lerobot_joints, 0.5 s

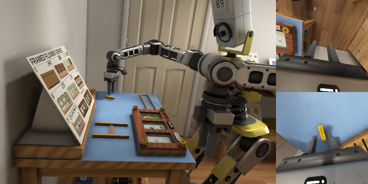R joints 108 56 -122 77 -76 76 -126, 498 -400 43, 0 0 -100, 61 79 0, 37. L joints 123 68 -120 104 -78 89 -162, 416 355 121, 0 0 -100, 24 97 0, 36. Torso joints 286. Base. Camera 783 739 403, -36 -89 -28, -93 34 10
{"right_j1.pos": 108.2, "right_j2.pos": 56.3, "right_j3.pos": -122.1, "right_j4.pos": 77.1, "right_j5.pos": -75.9, "right_j6.pos": 76.4, "right_j7.pos": -126.2, "right_grip.pos": 33, "left_j1.pos": 123.3, "left_j2.pos": 68.3, "left_j3.pos": -119.6, "left_j4.pos": 103.7, "left_j5.pos": -78.2, "left_j6.pos": 88.8, "left_j7.pos": -161.6, "left_grip.pos": 32, "t1.pos": 286.4, "forward.pos": 0.0, "left.pos": 0.0, "turn_left.pos": 0.0}

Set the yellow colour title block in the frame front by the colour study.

{"right_j1.pos": 107.2, "right_j2.pos": 56.4, "right_j3.pos": -122.1, "right_j4.pos": 77.4, "right_j5.pos": -76.6, "right_j6.pos": 75.1, "right_j7.pos": -126.8, "right_grip.pos": 31, "left_j1.pos": 123.3, "left_j2.pos": 68.2, "left_j3.pos": -119.6, "left_j4.pos": 103.6, "left_j5.pos": -78.2, "left_j6.pos": 88.8, "left_j7.pos": -161.6, "left_grip.pos": 32, "t1.pos": 286.4, "forward.pos": 0.1, "left.pos": 0.0, "turn_left.pos": 0.0}
